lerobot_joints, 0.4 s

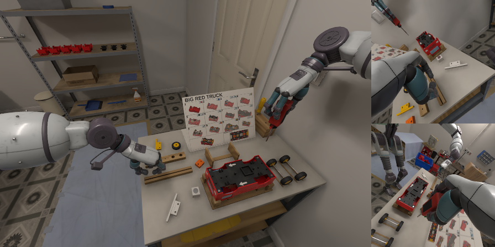R joints 133 60 -115 87 138 -82 -88, 668 -355 317, -1 -1 -100, -32 95 0, 38, tips 20 26 153, 34 81 155, 9 89 155. L joints 106 64 -106 124 95 -40 -32, 517 151 116, 0 -1 -100, -12 99 -1, 4, tips 24 -41 134, 27 -76 136, 9 -54 93. Torso joints 491. Base. Camera 194 2 665, 76 2 -66, 2 -100 0
{"right_j1.pos": 132.6, "right_j2.pos": 59.6, "right_j3.pos": -115.2, "right_j4.pos": 87.2, "right_j5.pos": 138.0, "right_j6.pos": -82.1, "right_j7.pos": -88.5, "right_grip.pos": 32, "right_thumb_x.pos": 20.4, "right_thumb_y.pos": 26.3, "right_thumb_z.pos": 152.8, "right_index_x.pos": 33.9, "right_index_y.pos": 81.0, "right_index_z.pos": 154.8, "right_middle_x.pos": 8.5, "right_middle_y.pos": 88.9, "right_middle_z.pos": 154.6, "left_j1.pos": 106.4, "left_j2.pos": 64.1, "left_j3.pos": -106.1, "left_j4.pos": 123.9, "left_j5.pos": 95.5, "left_j6.pos": -40.2, "left_j7.pos": -31.9, "left_grip.pos": 3, "left_thumb_x.pos": 24.1, "left_thumb_y.pos": -41.1, "left_thumb_z.pos": 133.8, "left_index_x.pos": 26.5, "left_index_y.pos": -75.9, "left_index_z.pos": 135.7, "left_middle_x.pos": 8.9, "left_middle_y.pos": -54.3, "left_middle_z.pos": 93.1, "t1.pos": 490.7, "forward.pos": 0.0, "left.pos": 0.0, "turn_left.pos": 0.0}

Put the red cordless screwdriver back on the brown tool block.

{"right_j1.pos": 136.1, "right_j2.pos": 64.3, "right_j3.pos": -118.5, "right_j4.pos": 90.2, "right_j5.pos": 133.0, "right_j6.pos": -64.3, "right_j7.pos": -63.2, "right_grip.pos": 19, "right_thumb_x.pos": 22.8, "right_thumb_y.pos": 60.0, "right_thumb_z.pos": 142.9, "right_index_x.pos": 30.5, "right_index_y.pos": 63.6, "right_index_z.pos": 149.4, "right_middle_x.pos": 8.5, "right_middle_y.pos": 72.8, "right_middle_z.pos": 149.1, "left_j1.pos": 106.3, "left_j2.pos": 64.1, "left_j3.pos": -106.2, "left_j4.pos": 123.8, "left_j5.pos": 95.5, "left_j6.pos": -40.2, "left_j7.pos": -31.9, "left_grip.pos": 3, "left_thumb_x.pos": 24.1, "left_thumb_y.pos": -41.0, "left_thumb_z.pos": 133.8, "left_index_x.pos": 26.6, "left_index_y.pos": -75.4, "left_index_z.pos": 135.7, "left_middle_x.pos": 8.9, "left_middle_y.pos": -54.3, "left_middle_z.pos": 92.7, "t1.pos": 491.4, "forward.pos": 0.1, "left.pos": -0.1, "turn_left.pos": 0.0}
